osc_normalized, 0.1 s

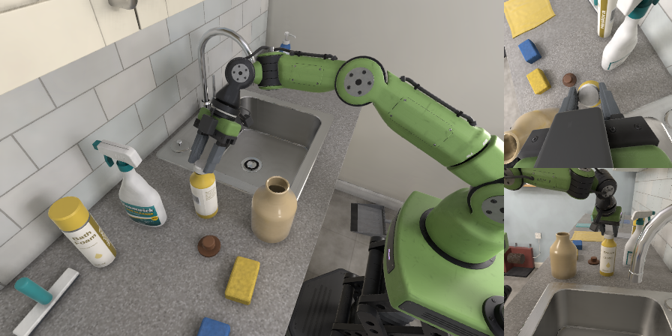R 605 107 192, 15 60 -79, 97 -24 0, 41. Camera 319 470 656, 27 -63 -73, -90 -43 4

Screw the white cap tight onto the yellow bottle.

[0.003, 0.014, 0.000, 0.000, 0.000, 0.000, 0.33]
